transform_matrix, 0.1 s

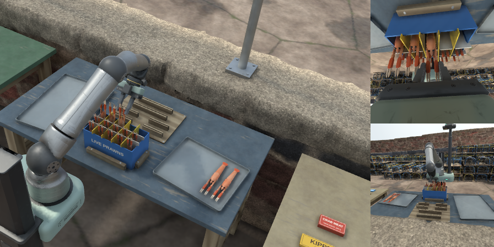R 516 -1 212, -63 2 -77, -1 -100 -1, 33. Base. Camera -639 -761 1401, 69 27 -67, 45 -88 11
matrix: 0.774 -0.011 -0.633 0.516 -0.002 -1.000 0.016 -0.001 -0.633 -0.011 -0.774 0.212; gripper: 0.033
base: 0.000 0.000 0.000

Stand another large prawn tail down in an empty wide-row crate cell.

matrix: 0.776 -0.011 -0.631 0.516 -0.001 -1.000 0.015 -0.001 -0.631 -0.011 -0.775 0.197; gripper: 0.027
